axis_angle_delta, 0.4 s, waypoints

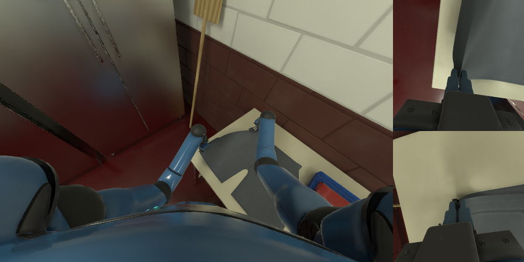R 673 -404 877, 30 -22 -93, -75 -66 -8, 9. L 476 -1 892, 7 -11 -99, -74 -67 2, 7. Base. Camera 101 6 1647, 56 4 -83, 8 -100 0

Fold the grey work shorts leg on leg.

right position: -1.6 -1.4 3.8; rotation: 0.54 -0.84 0.00 6.0; gripper: 0.6
left position: -1.8 -1.5 6.1; rotation: -0.84 -0.54 0.06 8.6
base: 0.0 0.0 0.0
